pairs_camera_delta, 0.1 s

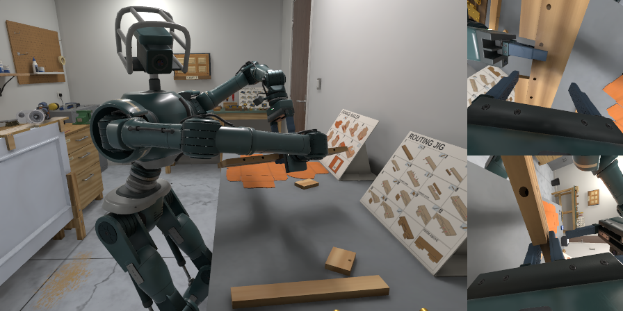R 146 6 965, -31 15 94, -14 -98 11, 16. L 169 -54 1000, 14 98 -10, -30 14 95, 98. Base. Camera 472, -2 -96 -27

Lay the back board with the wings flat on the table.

R: position x=-1 y=-1 z=-1 rotation rx=+0.4 ry=+0.1 rz=-0.3 grip=-16 | L: position x=+1 y=+8 z=+2 rotation rx=-0.8 ry=-0.2 rz=+0.6 | base forward=+0 left=+0 turn_left=+0.0
